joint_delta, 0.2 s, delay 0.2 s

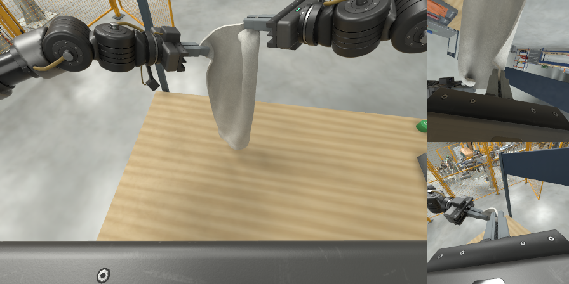R joints 105 47 -104 123 -14 -22 -75, 587 -84 569, 62 73 -30, 76 -65 0, 3. L joints 76 39 -76 110 -26 -12 84, 603 26 492, 46 -83 -33, 87 48 1, 3. Torso joints 939. Base. Head 0 58. Camera 119 0 820, 53 0 -85, 0 -100 0

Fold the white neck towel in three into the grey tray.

R472535504499550610429499 L561518496520411576534497 B500500500
